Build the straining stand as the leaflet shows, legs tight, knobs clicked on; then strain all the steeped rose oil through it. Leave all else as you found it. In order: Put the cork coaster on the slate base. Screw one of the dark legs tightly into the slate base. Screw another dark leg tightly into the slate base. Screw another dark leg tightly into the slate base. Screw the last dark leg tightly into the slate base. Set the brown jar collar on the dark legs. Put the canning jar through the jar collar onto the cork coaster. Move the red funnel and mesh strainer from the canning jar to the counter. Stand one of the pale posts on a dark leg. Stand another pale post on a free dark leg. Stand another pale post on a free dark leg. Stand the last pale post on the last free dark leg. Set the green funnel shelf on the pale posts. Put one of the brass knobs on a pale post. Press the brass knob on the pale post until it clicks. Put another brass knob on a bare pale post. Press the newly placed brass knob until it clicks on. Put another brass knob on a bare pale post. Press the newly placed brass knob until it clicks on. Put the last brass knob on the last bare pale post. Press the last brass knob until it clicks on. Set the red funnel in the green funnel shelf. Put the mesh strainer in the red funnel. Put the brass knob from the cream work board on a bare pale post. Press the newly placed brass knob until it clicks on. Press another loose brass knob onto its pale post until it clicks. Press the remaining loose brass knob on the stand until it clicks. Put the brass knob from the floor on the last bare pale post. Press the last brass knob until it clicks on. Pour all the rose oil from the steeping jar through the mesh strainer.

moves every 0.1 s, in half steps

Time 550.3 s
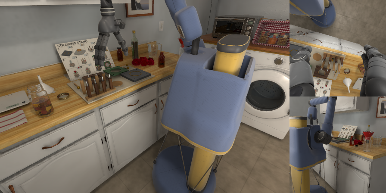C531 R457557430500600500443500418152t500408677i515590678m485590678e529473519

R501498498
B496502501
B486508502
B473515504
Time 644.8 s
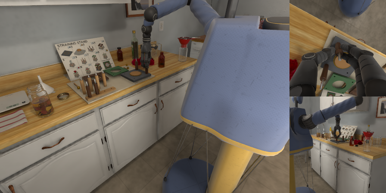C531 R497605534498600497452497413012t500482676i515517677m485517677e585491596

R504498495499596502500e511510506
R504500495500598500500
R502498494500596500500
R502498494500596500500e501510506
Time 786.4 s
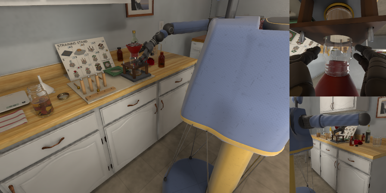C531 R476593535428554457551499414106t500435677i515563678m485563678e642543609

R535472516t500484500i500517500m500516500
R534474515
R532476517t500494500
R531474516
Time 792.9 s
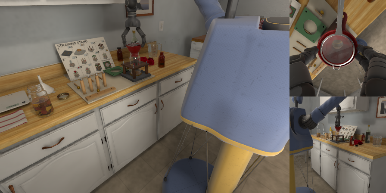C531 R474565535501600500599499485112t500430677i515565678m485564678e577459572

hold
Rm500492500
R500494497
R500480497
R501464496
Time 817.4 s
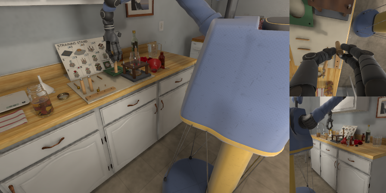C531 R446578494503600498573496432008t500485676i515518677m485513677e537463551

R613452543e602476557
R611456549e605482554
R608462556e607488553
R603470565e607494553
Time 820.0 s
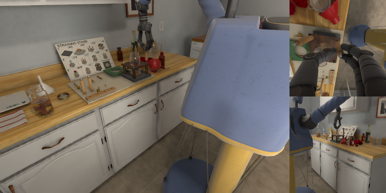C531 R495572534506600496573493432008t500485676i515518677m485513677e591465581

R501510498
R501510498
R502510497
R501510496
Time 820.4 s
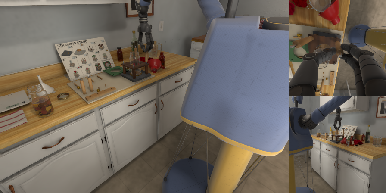C531 R496574534506600496573493432008t500485676i515518677m485513677e590466582

R501508496
R500508497e497504500
R501508498
R502508497
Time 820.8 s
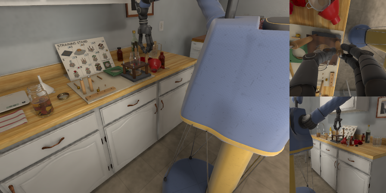C531 R496577534506600496573493432008t500485676i515518677m485513677e590467582

R501510496
R500510497
R500510497
R501508496
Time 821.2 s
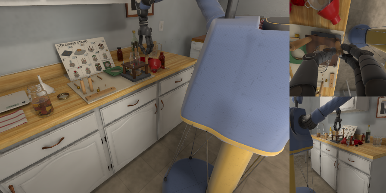C531 R496579534506600496573493432008t500485676i515518677m485513677e589468583

R501508496
R501498498
R501496498
hold
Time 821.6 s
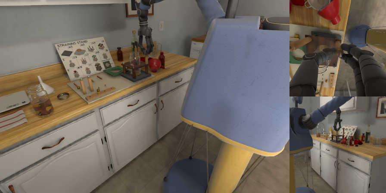C531 R496579534506600496573493432007t500485676i515517677m485513677e589469583

R501498496
hold
Ri500484494m500490496
Rt500511495i500489496m500493497
Rt500503499i500497499m500498499
Rt500499500i500501500m500501500
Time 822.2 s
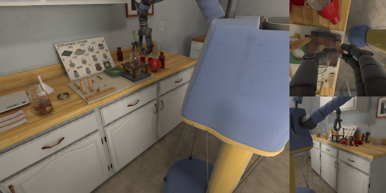C531 R496579534506600496573493432009t500485676i515518677m485513678e589469583

Rt500498500i500502500m500502500
Rt500496500i500503500m500504500
Rt500494500i500505500m500508500
Rt500487500i500512500m500515500
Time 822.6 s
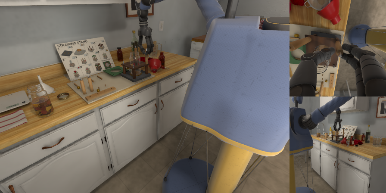C531 R496579534506600496573493432019t500479676i515522678m485519678e589469583

Ri500510500
Rt500493500i500505500m500508500
hold
Ri500498500
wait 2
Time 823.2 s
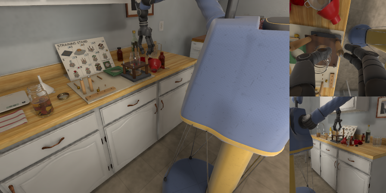C531 R496579534506600496573493432036t500470676i515529678m485529678e589469583

R501478496
R501460496
R497446490
R490444483
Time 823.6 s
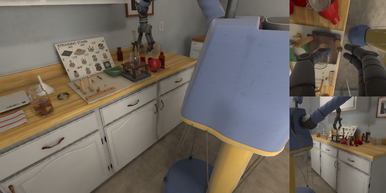C531 R495573534505600496573494432036t500470676i515528678m485529678e591466581

R462452461e465468466
R431466443
R406486432503500500500
R396506429e391494458
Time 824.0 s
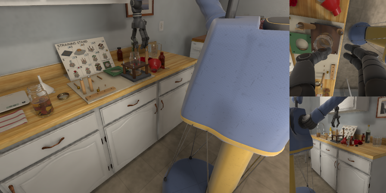C531 R483566524506600497573494432036t500470676i515528678m485529678e577460573

R395522431e390504457
R396528432500500503500e391512458
R397530435e393518457
R395532433e393520452
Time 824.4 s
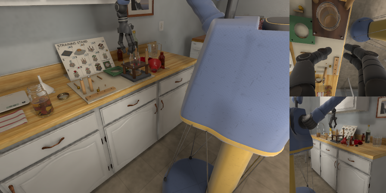C531 R461572510506600498573494432036t500470676i515528678m485529678e553461561

R394534435e394524448
R394532435e397528445
R394532435502500504500e402532441
R394534435e404534435
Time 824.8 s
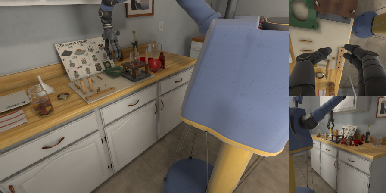C531 R439579496506600498573494432036t500470676i515528678m485529678e531465548

R394534438e407536430
R396532439e410538427
R401530443e417540427
R408528446e426540429
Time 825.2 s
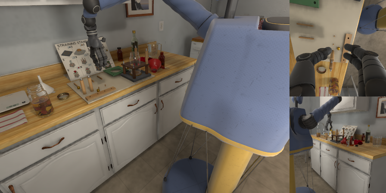C531 R417586483506600498573495432036t500470676i515528678m485529678e512472531

R424524455e440536437
R438518463
R454512475
R469508482
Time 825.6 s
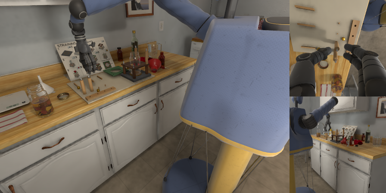C531 R403591475505600498573495432036t500470676i515528678m485529678e501478519

R486502492
R497498498500500503500
hold
hold
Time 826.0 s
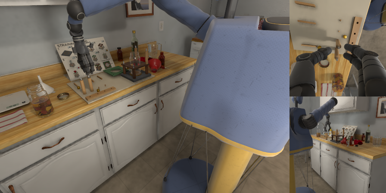C531 R401591475504600498573496432036t500470676i515528678m485529678e500479517

hold
hold
hold
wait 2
R502520494t500504500i500496500m500496500
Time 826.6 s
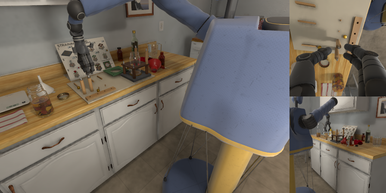C531 R401592475504600498573496432036t500470676i515528678m485529678e500479518

R502542494
R504556495i500496500
R502552497t500504500i500496500m500496500
R502540497t500504500i500496500m500496500
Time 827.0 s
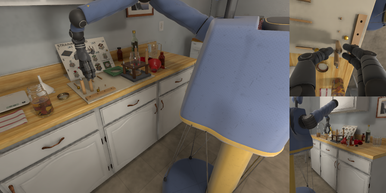C531 R401603474504600498573496432026t500475676i515523678m485524678e498485520

R502526497i500496500
R502512497t500504500i500496500m500496500
Rt500504500i500496500m500496500
R501498498i500496500
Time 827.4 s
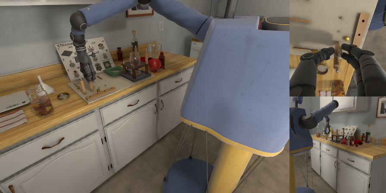C531 R401605474504600498573496432017t500480676i515519678m485520678e497487521

Rt500504500i500496500m500496500
Rt500504500i500496500m500496500
Ri500496500
Rt500502499i500498499m500499499
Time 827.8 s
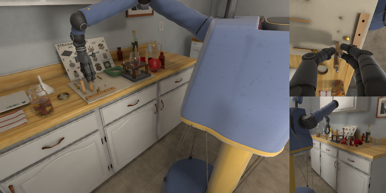C531 R401605474504600498573496432012t500482677i515516678m485517678e497487521

Rt500509496i500493497m500494497
Rt500516493i500488495m500488495
Rt500518492i500487495m500486495
Ri500487495
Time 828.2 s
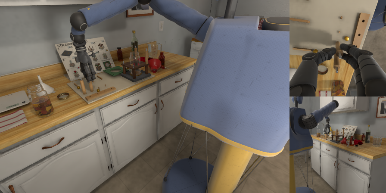C531 R401606474504600498573496432008t500485675i515515677m485516677e497487521

Ri500487495
hold
R500494497
R500480497
R503462500
